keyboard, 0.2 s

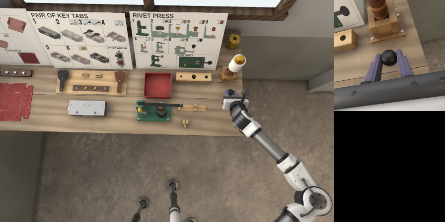R 310 1021 281, 1 69 72, 100 1 -2, 30. Camera 1066, -1 98 18, 100 1 0

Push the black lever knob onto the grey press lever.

> a15 r18 s10 x30
